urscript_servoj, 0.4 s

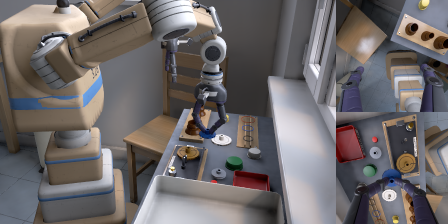R joints 123 26 -121 97 -70 25 16, 425 -245 873, -1 0 -100, -79 62 1, 7, tips 0 -13 145, 0 11 146. L joints 129 12 -113 100 -70 32 -93, 387 136 922, 0 0 -100, 0 -100 0, 126, tips 0 75 146, 0 -74 147. Torso joints 391. Base. Camera 160 -1008 1311, 17 89 -43, 98 -19 0
servoj([2.1512, 0.4553, -2.1169, 1.6961, -1.2136, 0.4305, 0.2814]) # right
rq_move(240) # right
set_thumb([0.000, -0.013, 0.145]) # right
set_index([0.000, 0.011, 0.146]) # right
servoj([2.2513, 0.2098, -1.9661, 1.7450, -1.2162, 0.5525, -1.6282]) # left
rq_move(0) # left
set_thumb([0.000, 0.075, 0.146]) # left
set_index([0.000, -0.074, 0.147]) # left
set_torso([0.391])
set_base([0.000, 0.000, 0.0000])

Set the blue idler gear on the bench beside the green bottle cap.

servoj([1.9778, 0.2573, -2.2127, 1.3266, -1.1077, 0.4536, -0.0126]) # right
rq_move(255) # right
set_thumb([0.000, -0.002, 0.140]) # right
set_index([0.000, -0.007, 0.137]) # right
servoj([2.2522, 0.2112, -1.9643, 1.7485, -1.2162, 0.5523, -1.6258]) # left
set_base([0.000, 0.000, 0.0002])
